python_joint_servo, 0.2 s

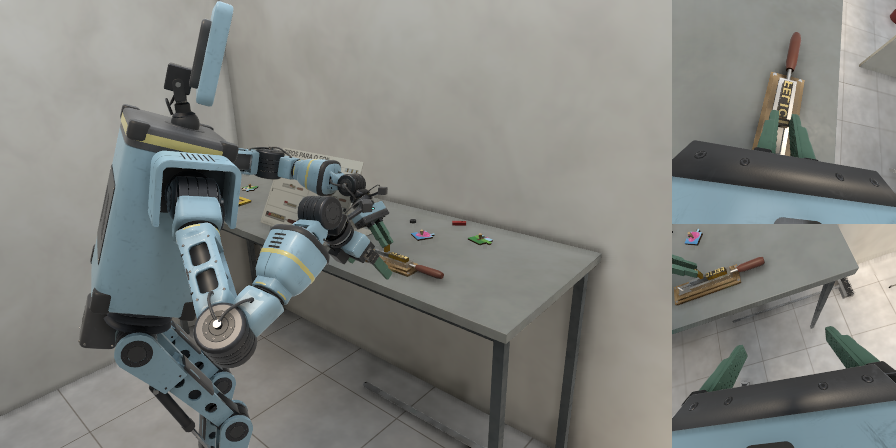R joints 8 56 29 138 -115 86 13, 399 -390 172, 58 16 -80, 27 -96 0, 110. L joints 98 10 -90 66 -89 43 -18, 610 -89 71, 22 -62 -76, -94 -35 2, 16. Torso joints 444. Base. Camera -78 -1368 701, 36 86 -36, 91 -40 -6
right.servo_j([0.144, 0.971, 0.507, 2.416, -2.008, 1.492, 0.229])
right.gripper.move(0.110)
left.servo_j([1.707, 0.168, -1.569, 1.150, -1.560, 0.745, -0.316])
left.gripper.move(0.016)
torso.move(0.444)
base.move(0.000, 0.000, 0.000)

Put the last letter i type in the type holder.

right.servo_j([0.144, 0.971, 0.507, 2.415, -2.008, 1.492, 0.228])
left.servo_j([1.706, 0.168, -1.571, 1.151, -1.564, 0.741, -0.313])
left.gripper.move(0.008)
